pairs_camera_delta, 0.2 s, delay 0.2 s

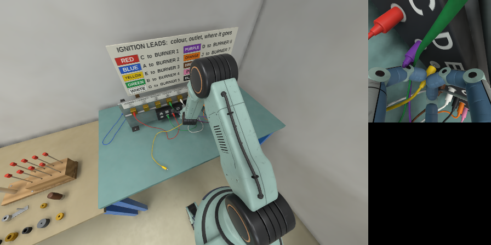R 5 -78 905, -9 -23 97, 70 -70 -10, 4, tips 0 -13 134, 3 2 127, -9 10 133. Base. Camera 1547, 0 -62 -78

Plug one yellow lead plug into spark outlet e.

position x=+1 y=-1 z=-1 rotation rx=+3.1 ry=-3.7 rz=+0.3 grip=+18 thumb thumb_x=+0 thumb_y=-5 thumb_z=-2 index index_x=+14 index_y=+8 index_z=+6 middle middle_x=-7 middle_y=+0 middle_z=-1 | base forward=+0 left=+0 turn_left=+0.0
